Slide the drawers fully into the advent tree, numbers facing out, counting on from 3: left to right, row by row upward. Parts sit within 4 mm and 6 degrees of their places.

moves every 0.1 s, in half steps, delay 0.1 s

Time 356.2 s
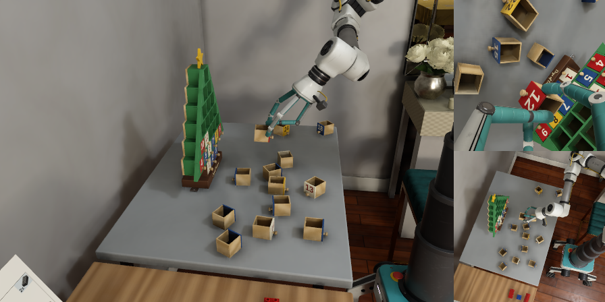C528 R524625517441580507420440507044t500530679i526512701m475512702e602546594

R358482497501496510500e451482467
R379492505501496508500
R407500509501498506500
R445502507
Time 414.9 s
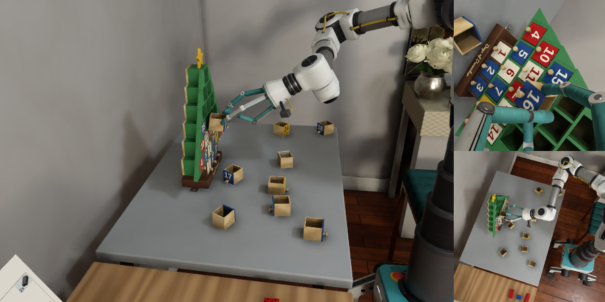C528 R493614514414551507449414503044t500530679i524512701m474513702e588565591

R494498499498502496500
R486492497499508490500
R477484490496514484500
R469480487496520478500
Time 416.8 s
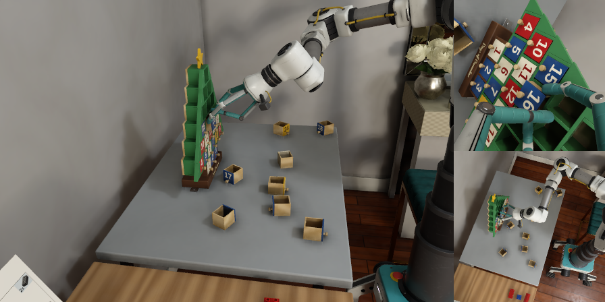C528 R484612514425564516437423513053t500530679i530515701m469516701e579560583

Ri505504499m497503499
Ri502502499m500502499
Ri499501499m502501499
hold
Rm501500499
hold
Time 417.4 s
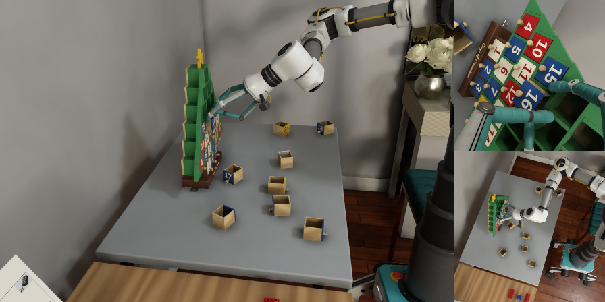C528 R484612514425564516437423513057t500530679i533519700m468518700e579560583

hold
R525498494500488500500
R545502492500476500500
R552508485500466500500
R540514478500462500500
R517514469500466500500
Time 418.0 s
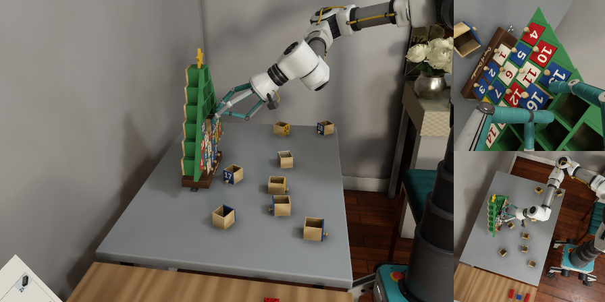C528 R489613512424564509436423507057t500530679i533519700m467518700e583560588

R499510468500472500500
R484502476e501490506
R475500488
R470498497
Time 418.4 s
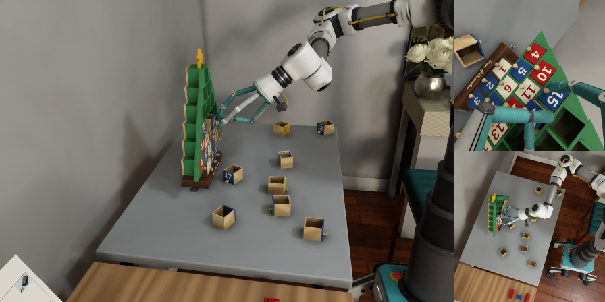C528 R490615507423564496436423496057t500530679i533519700m467518700e586560591

R472498501
R476496504
R484496500
hold
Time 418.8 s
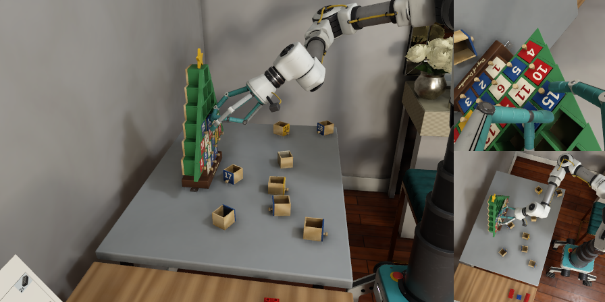C528 R485615507423564495436423495057t500530679i533519700m468518700e585559590

hold
R500498498
Rm499502500
Rm498503500
Rm498504501
R508498497497504494500m497504501
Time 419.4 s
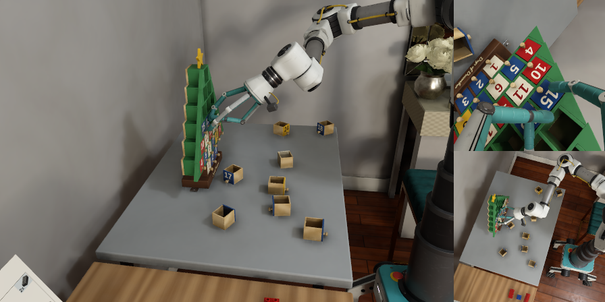C528 R484615507423564495436423495057t500530679i533519700m468518699e584559589

R523496492490512481500m497505501
R537508489481526466500m497504501
R552530485476540452500m500499500e474486475
R551556487475550441500m502497500e466496461
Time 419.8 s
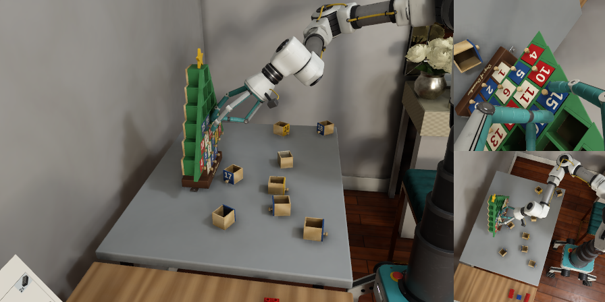C528 R488617507431572496428431506060t500530679i533519700m465523700e583558589

R541576488476558437500m502497499e459504446
R527588490480562436500
R515594493486566436500m501499500
R509588493491562443500m500499500
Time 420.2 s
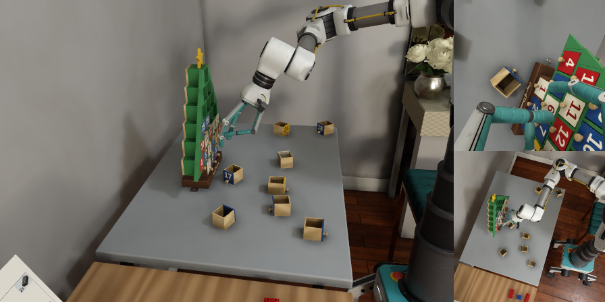C528 R496631506460592503417462540058t500530679i533519700m467520699e577558581

R503574494497554451500
R502552496499540466500
hold
R504510498501510492500
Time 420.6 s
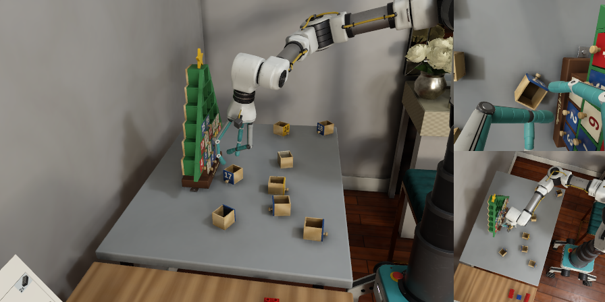C528 R498644506489599509426486565057t500530679i533519700m467519700e570563566

hold
hold
R500498498
R500502498
R500522498
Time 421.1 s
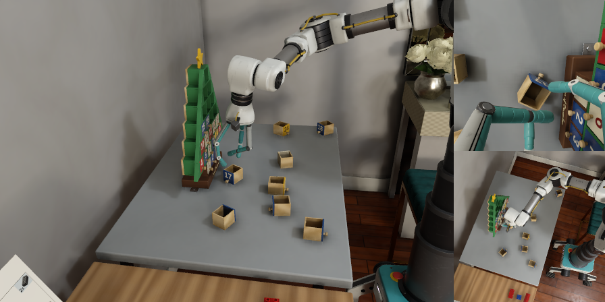C528 R499644506490599509426487566057t500530679i533519700m467519700e569563565

R500544498
R500554498e501524488
R500546498e501518490
R502528496
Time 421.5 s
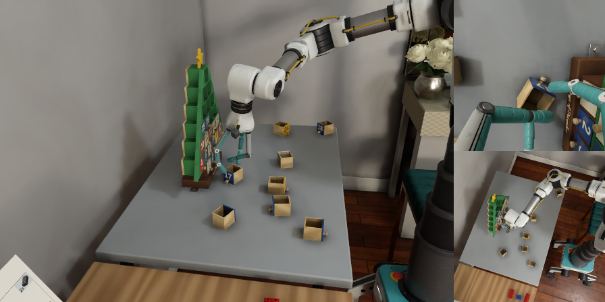C528 R498651506490599509426487566057t500530679i533519700m467519700e570566564

R502512496
hold
hold
hold
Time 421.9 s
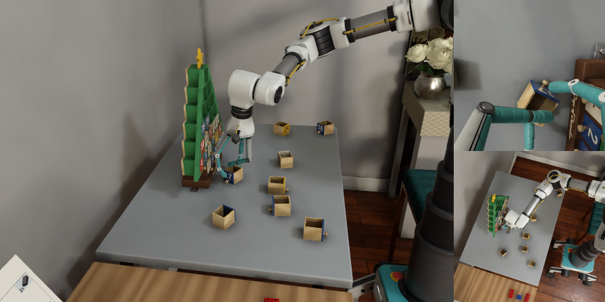C528 R498654506490599509426486566057t500530679i533519700m467519700e570567563

hold
Ri493496501m507496501
hold
Ri493496501m507496501
Ri491496500m509496500
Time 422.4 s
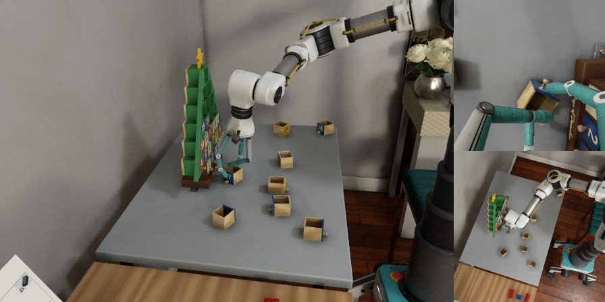C528 R498654506490599509426486566051t500530679i529515701m471516701e570567563

hold
hold
Ri491498498
hold
Rm509498498
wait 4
R502500500
hold
hold
hold
R502478498
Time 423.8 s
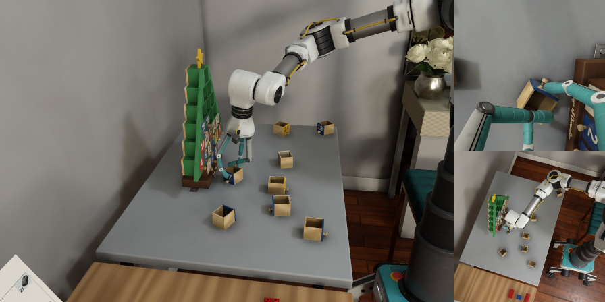C528 R498654506490599509426486566049t500530679i528514701m472514701e570567564

R502458500502498500500
R504444500500484500500
R508442505500466498500
R518446520498444496500
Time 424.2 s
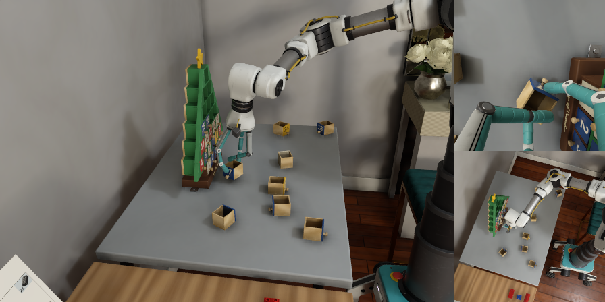C528 R499648506489599509423486563049t500530679i528514701m472514701e570565565

R529448537499426494500e524460565
R541460552498414496500e536462582
R550476561498408496500
R552496563500408498500
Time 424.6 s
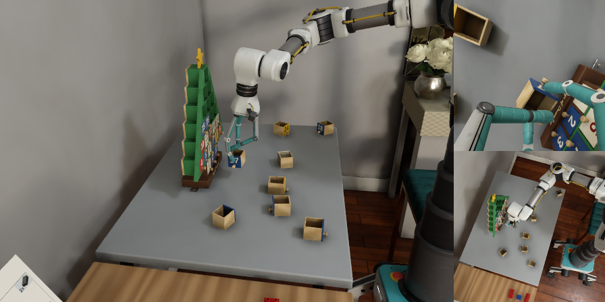C528 R503640512489599504404488526049t500530679i528514701m472514701e573559574

R552512563500406498500
R547530559500406500500
R541544550500410502500e553502559
R531550535498420502500
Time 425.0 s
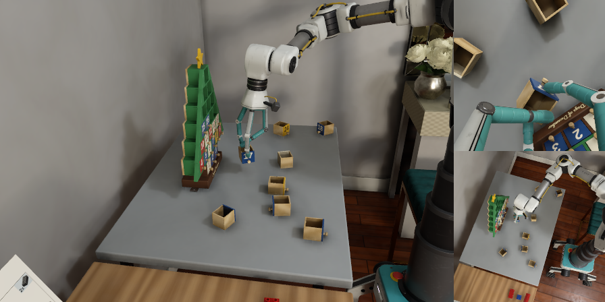C528 R512644523489599496406488468049t500530679i528514701m472514701e584558590

R518548520500436502500
R509540509500460502500
R504532502500480502500
R502522498
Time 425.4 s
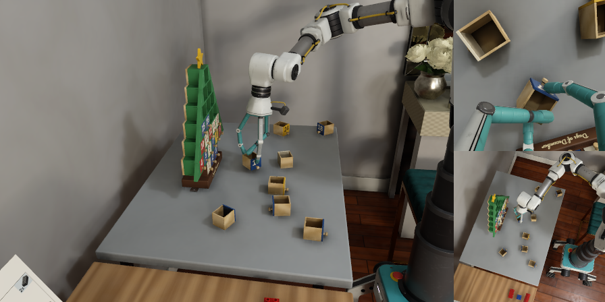C528 R514651526489599493419487443049t500530679i528514701m472514701e587559592

R504514498
hold
hold
hold
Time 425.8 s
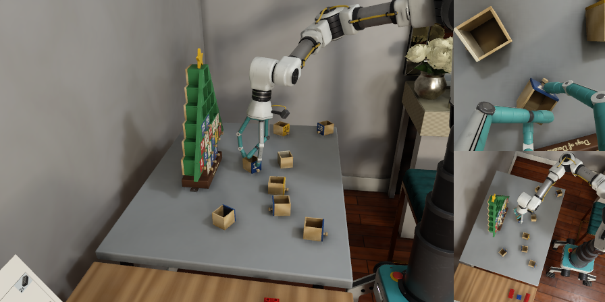C528 R514654526489599492420487442049t500530679i528514701m472514701e588560592

Ri507504500m493504500
Ri509505500m491505500
Ri509505500m491505500
Ri502502499m498502499
Ri497500499m503500499
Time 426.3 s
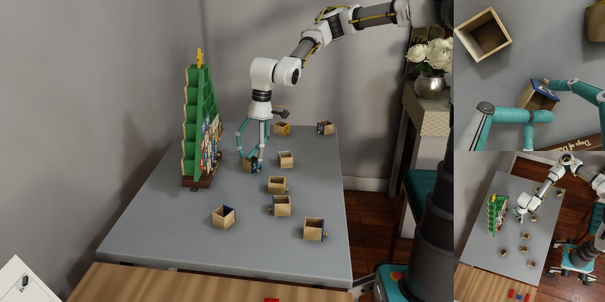C528 R514654526489599492419487442062t500530679i537519701m463519701e588560592

hold
Ri498500499m502500499
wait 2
R500474498
R500454498502502500500
R502448496504516502500
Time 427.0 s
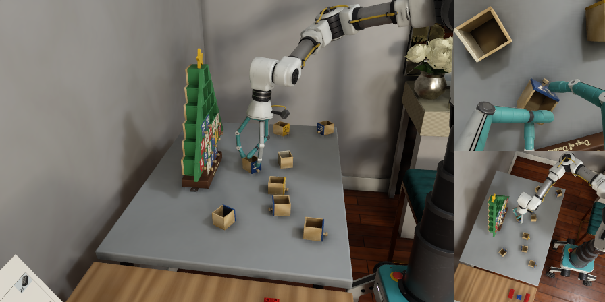C528 R514653526489599492419487442058t500530679i533519700m467519700e588560592

R505460494508532503500
R505470488510556505500e487492489
R506474482513574509500
R508480477513584513500
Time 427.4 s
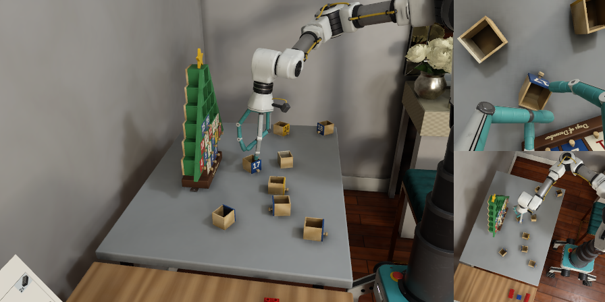C528 R514646526487599497412487455058t500530679i533519700m467519700e587558592

R509486473512588517500
R511492471512590521500
R509496469512590525500
R511500469509588529500e472534451
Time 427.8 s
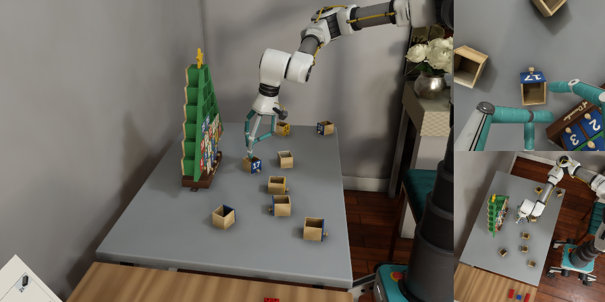C528 R515644523481597512402481500058t500530679i533519700m467519700e582560587

R511504469507588533500
R511508471507586537500
R511512473504582539500
R506512478505572537500
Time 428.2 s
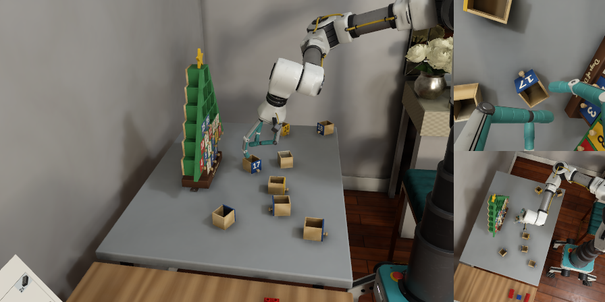C528 R516644519475593528418464545058t500530679i533519700m467519700e578567578

R505510484503558530500e492536461
R503506490502536520500
hold
hold
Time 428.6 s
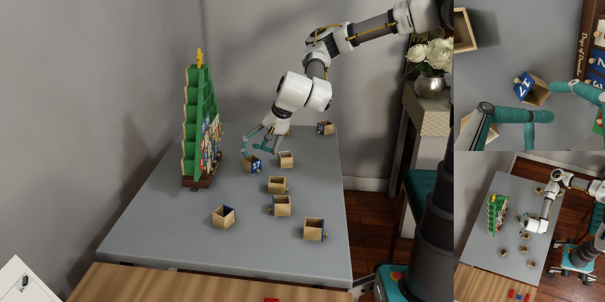C528 R517646517471587540447451569058t500530679i533519700m467519700e576574571

R504498498500502502500
hold
R502498498
hold
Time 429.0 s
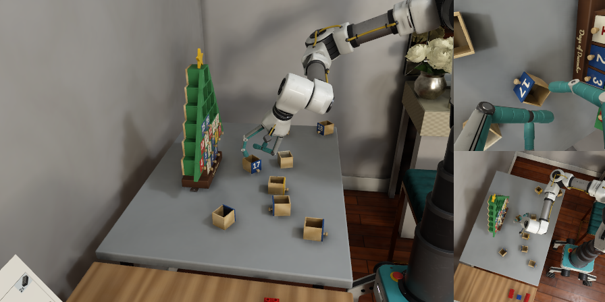C528 R517646517471587541450450570058t500530679i533519700m467519700e576574570

R500512498
R498536496
R498552496
R498552496
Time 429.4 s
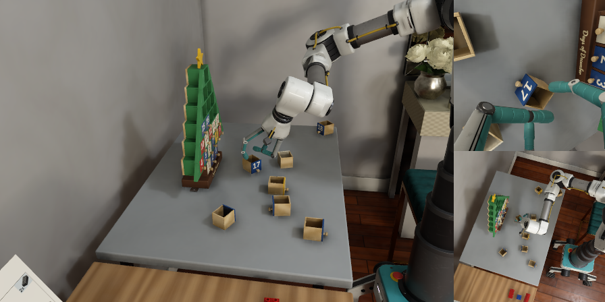C528 R517649517471587541450450570058t500530679i533519700m467519700e576575570

R500538496
hold
hold
hold
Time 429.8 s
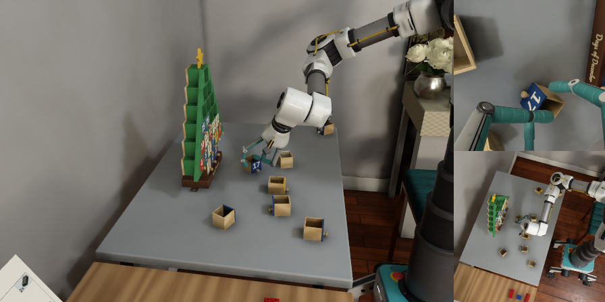C528 R516656517471587541450450570058t500530679i533519700m467519700e577579568

hold
Ri492496500m508496500
R502498498i493496501m506496501
Ri493496501m506496501
Ri493496500m507496500
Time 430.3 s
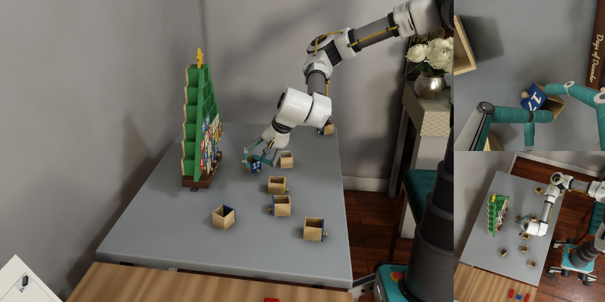C528 R516656517471587541450450570049t500530679i527515700m473516700e577579568

Ri492495500m508496500
R502498498i491496499m509496499
hold
Rm508498499
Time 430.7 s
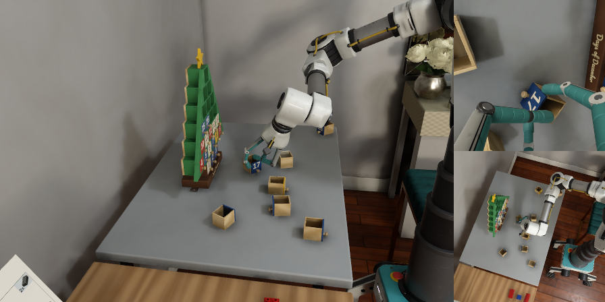C528 R516656517471587541450450570045t500530679i525513701m475513701e577579568

hold
hold
R502478498i492498499
R502456498500498500500e495476512
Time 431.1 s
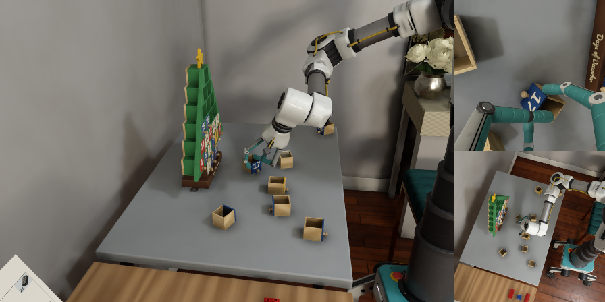C528 R516655517471587541449450570045t500530679i525512701m474513701e577579568

R502434500500486500500e497462528
R502418500498472500500e502450544
R498398504498452504500e514438566
R491376509499438506500e524424583
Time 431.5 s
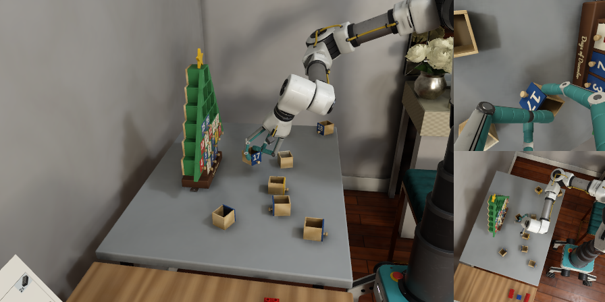C528 R516645517467587537443450565045t500530679i525512702m474513701e577574572

R483364514503430510500e532414587
R470360517505428513500e540412588
R452370524509426515500e548418585
R437386530510428519500e555432578
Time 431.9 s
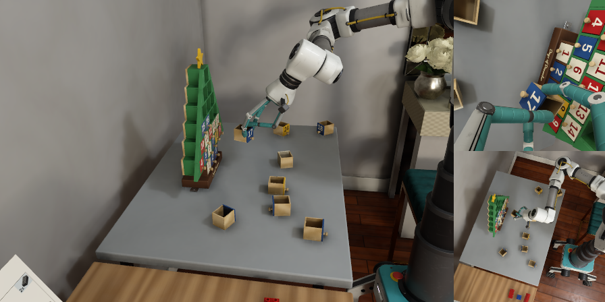C528 R511624519450584521425446539045t500530679i525512702m474513701e581561585

R431424534512438519500e554456565
R437462532512452517500e546478548
R456488522509470513500e531492531
R477496510
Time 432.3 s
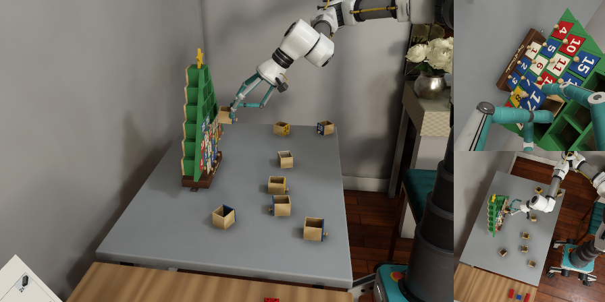C528 R499612523437578507423437509045t500530679i525512702m474513701e589552596

hold
hold
hold
R496508504498500500500
R491516509496500502500
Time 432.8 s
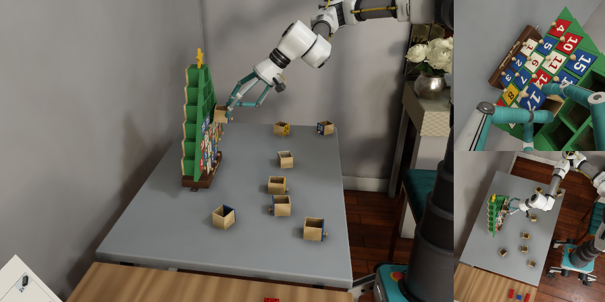C528 R497611524435576506424435505044t500530679i525512702m474513701e591552598

R491518513
R493514511
R495508506
R498504504
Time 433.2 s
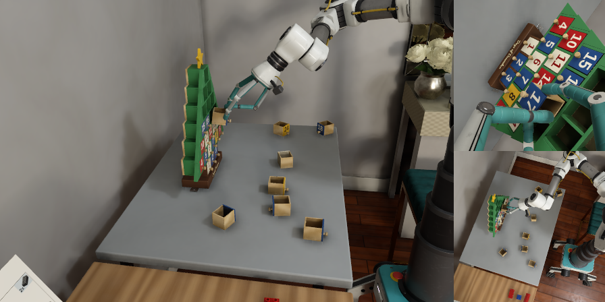C528 R496614526435576504424435506044t500530679i525512702m474513701e592553599

R492500499500504496500
R486492497499508490500
R477484492498516484500
R469480489496520478500
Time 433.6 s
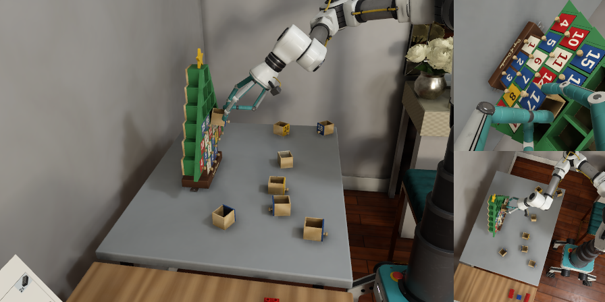C528 R494615526436577505423436507044t500530679i525511702m475513701e591553598

R463482490496520480500
R462486494496516484500
R472490497499510490500
hold
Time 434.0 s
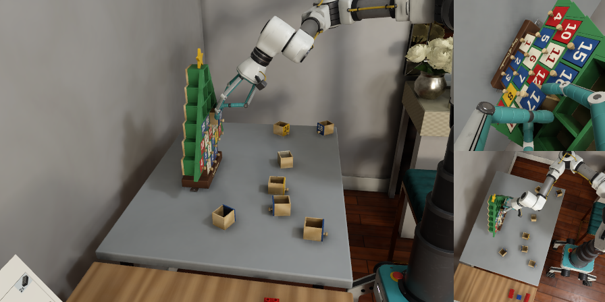C528 R489613526446584509418446517044t500530679i525512702m475513701e584550591

hold
R500496498500500500500
hold
hold
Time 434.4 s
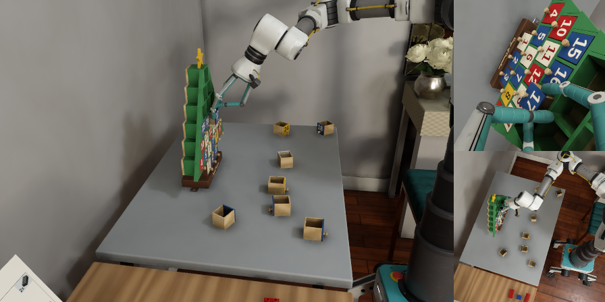C528 R487613526449585510417448519044t500530679i525512702m475513701e582549589

Ri508505500m492505500
hold
Ri509505500m491505500
Ri505503499m495503499
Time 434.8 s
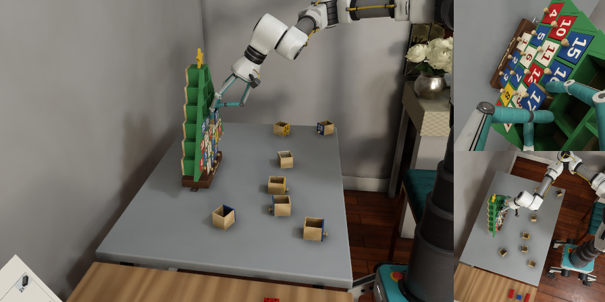C528 R487613526449585510417448519055t500530679i532516702m468517701e582549589

Ri501502499m499501499
Ri499501499m501500499
Ri498501499m502500499
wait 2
R527502494502488502500
R547504490503476506500e537502538
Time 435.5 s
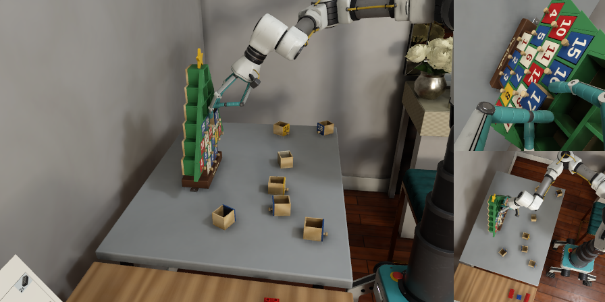C528 R487613526449585510417448519057t500530679i533519700m467519700e582549589

R554504481505466509500e542504542
R543502470503462510500e537502536
R519504464501464508500
R499504464499472506500
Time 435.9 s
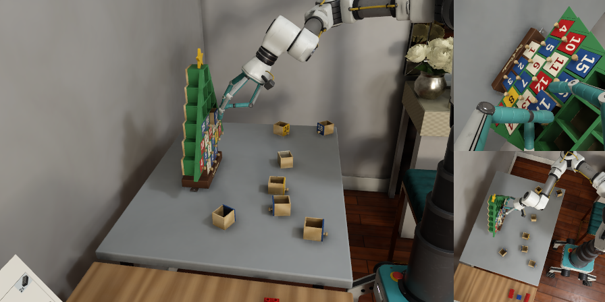C528 R494613523444583503417444505057t500530679i533519700m467519700e587549595

R484502476500482504500
R475500488
R470498497
R470498501
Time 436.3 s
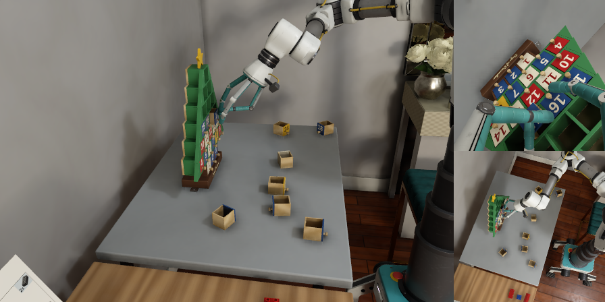C528 R492614518442581496419442494057t500530679i533519700m467519700e588550595

R476496502
R484496502
hold
R498498500
